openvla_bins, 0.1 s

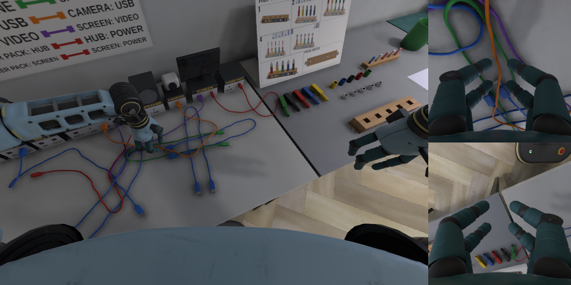R 370 40 414, 0 50 87, -100 0 0, 27, tips 19 -21 131, 19 21 131, -19 21 131, -19 -21 131. L -219 5 612, -1 50 87, 21 -85 49, 20, tips 18 18 131, 19 -18 131, -19 -18 131, -19 18 131. Base. Head 0 60. Camera 569, 0 -50 -87

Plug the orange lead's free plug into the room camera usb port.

128 128 128 128 128 128 62 128 128 128 128 128 128 128 128 128 128 128 128 128 129 129 128 128 128 46 128 128 128 128 128 128 128 128 128 128 128 128 128 128 128 128 128
